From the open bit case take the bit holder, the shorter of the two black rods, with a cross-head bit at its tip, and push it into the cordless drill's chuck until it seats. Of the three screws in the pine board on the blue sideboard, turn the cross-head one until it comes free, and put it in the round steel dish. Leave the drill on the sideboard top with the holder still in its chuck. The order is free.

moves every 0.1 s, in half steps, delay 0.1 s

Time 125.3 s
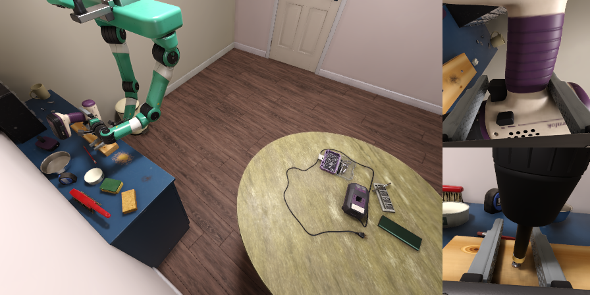C552 R311733436440500420420500560036e356696532 L315687453422504562517405527080e407683455

L501518502
hold
hold
hold
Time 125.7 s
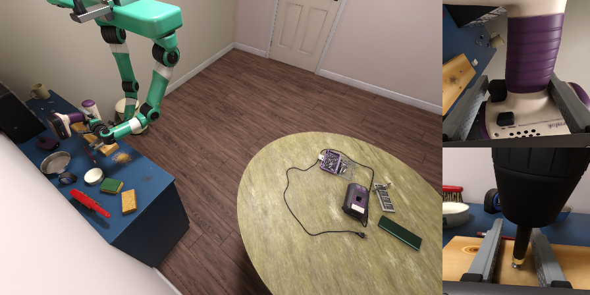C552 R311733436440500420420500560036e356695532 L314687453422503562518405526080e407683455

hold
L505520503
L505522503
L505524503
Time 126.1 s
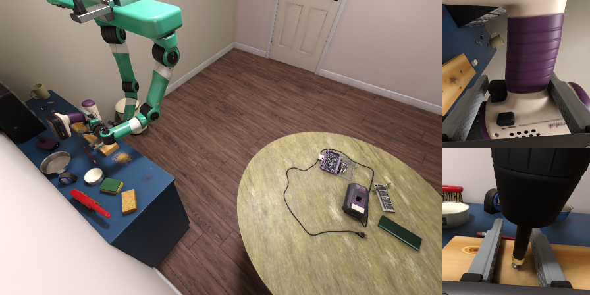C552 R311733435440500420420500560036e356695532 L314687453422503562518405526080e407683455

L504526502
hold
L505526503
hold
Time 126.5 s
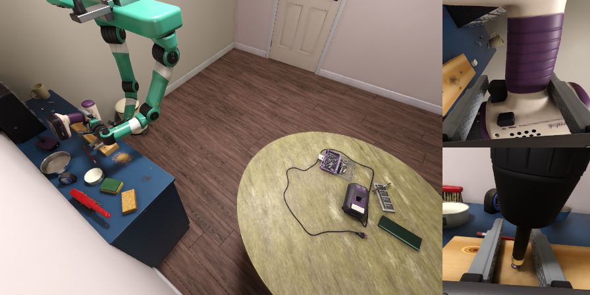C552 R311733435440500420420500560036e356695532 L314687453422502563518405526080e407683455

hold
L507524505496500498492
L505522506498500497486
L505520506
L506524508498500497478
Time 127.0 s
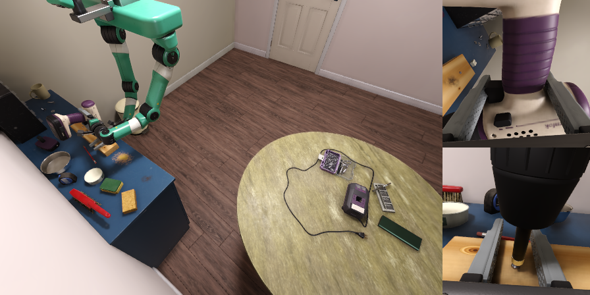C552 R311733435440500420420500560036e356695532 L314686453422502563518405526073e407683455

L508522507
L509526508
hold
hold
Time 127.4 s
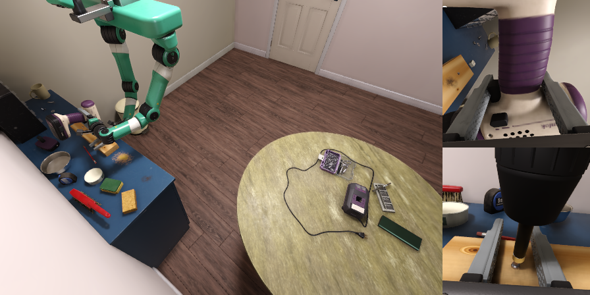C552 R311733435440500420420500560036e356696532 L314685453422502563519405526065e407683455

L507530505498498497500
hold
hold
L507532505
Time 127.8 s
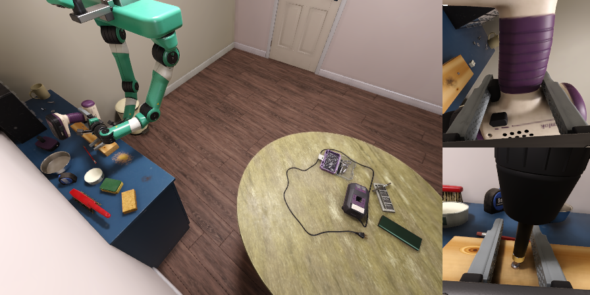C552 R311733435440500420420500560036e356696532 L314685453422502563519405526064e407683455

hold
hold
hold
hold
